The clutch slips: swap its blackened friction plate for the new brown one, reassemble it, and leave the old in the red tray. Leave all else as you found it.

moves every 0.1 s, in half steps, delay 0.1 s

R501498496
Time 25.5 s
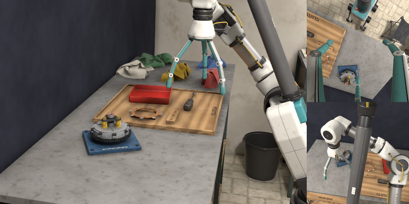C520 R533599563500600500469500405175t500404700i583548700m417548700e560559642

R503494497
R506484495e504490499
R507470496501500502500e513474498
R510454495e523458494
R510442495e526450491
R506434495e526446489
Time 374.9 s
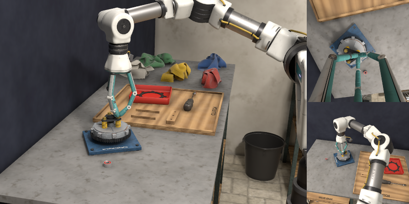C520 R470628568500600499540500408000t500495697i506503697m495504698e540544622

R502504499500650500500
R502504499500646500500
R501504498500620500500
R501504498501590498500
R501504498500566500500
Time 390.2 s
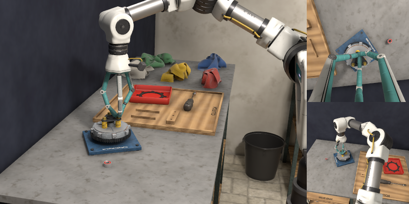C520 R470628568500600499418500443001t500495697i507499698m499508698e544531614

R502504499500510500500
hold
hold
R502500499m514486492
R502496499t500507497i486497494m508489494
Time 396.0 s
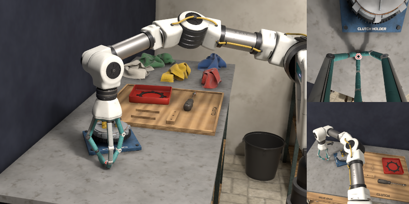C520 R465651528500600500597500475018t500487699i514509699m486509700e528561589

hold
R501496496
R501484496
R502468499
R502438501
R502412507
R501392519
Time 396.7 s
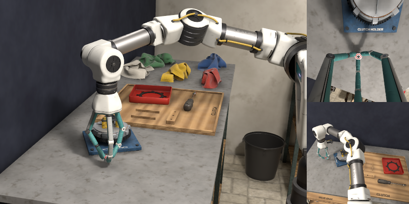C520 R465642528500600500597500475018t500487699i514509699m486509700e529557590

R502386538
R501396569
R501416598
R500446629
R500474644e525484601
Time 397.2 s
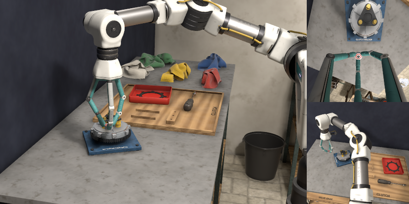C520 R464622547499600500597501475018t500487699i514509699m486509700e533546602

R499496641t500512496m518489492e525494595
R499508625
R500516587
R502522551
R501518519
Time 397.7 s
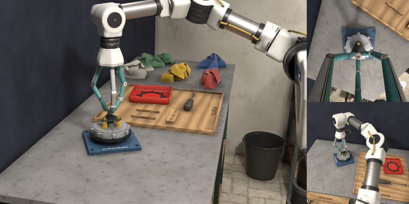C520 R463624569500600500597500475018t500487699i514509699m486509699e538546619

R501508504
R502500499
hold
hold
R501502498
R499508498
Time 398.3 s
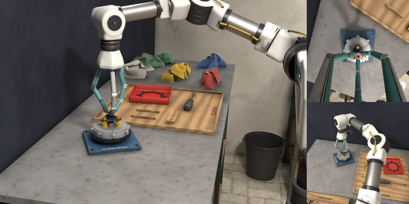C520 R463625569500600500597500475018t500487699i514509699m486509699e538547619

R499514498
R499514498
R501510498
hold
hold
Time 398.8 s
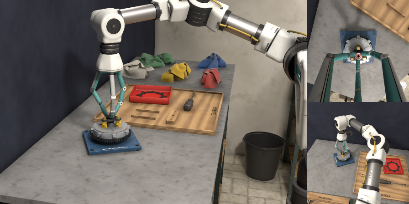C520 R463628569500600500597500475018t500487699i514509699m486509699e537548619

hold
hold
R502498499t500509497i487493495m513492495
Rt500503499i495498499m504497499
R502496499t500499500i501500500m500501500
R502494499t500499500i501501500m499501500
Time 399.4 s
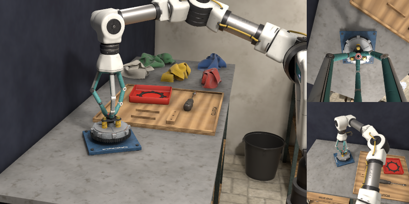C520 R463628570500600500597500475020t500485699i515509699m485509699e537548620

R501482496t500498500i502501500m499501500
R501468496t500498500i502501500m499501500
R503444497t500493500i505502500m496502500
R507424498t500488500i509505500m491505500
R515408500t500484500i513507500m487507500
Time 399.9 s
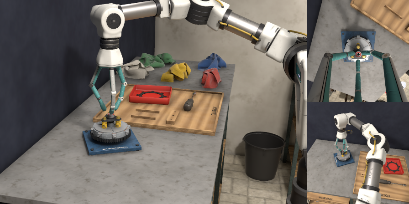C520 R463620570500600500597500475035t500477699i521512699m480512699e538545619

R521402500t500483500i515508500m485508500
R531398501t500484500i514508500m485508500
R537402500i508505500m491505500
R535420500
R528442498e516472501
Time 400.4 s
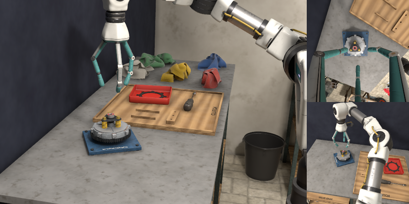C520 R469600570499600500597501475076t500455699i538522699m462522700e544535620

R515470498
R509486498
hold
hold
hold
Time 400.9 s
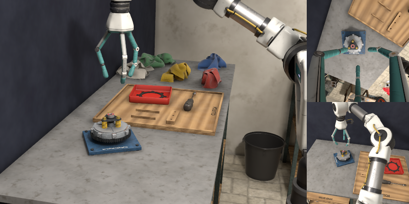C520 R471596570500600500597500475076t500455699i538522699m462522700e545533620

hold
hold
hold
hold
hold
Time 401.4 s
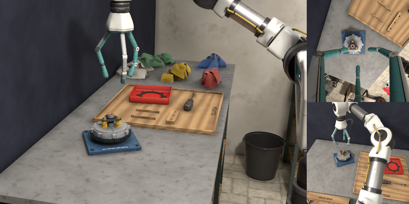C520 R471596570500600500597500475076t500455699i538522699m462522700e545533620

hold
hold
hold
hold
hold
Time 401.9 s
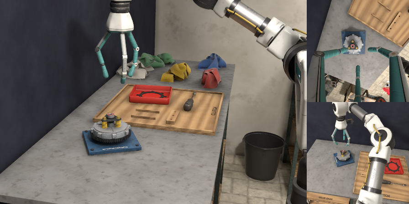C520 R471596570500600500597500475076t500455699i538522699m462522700e545533620

done
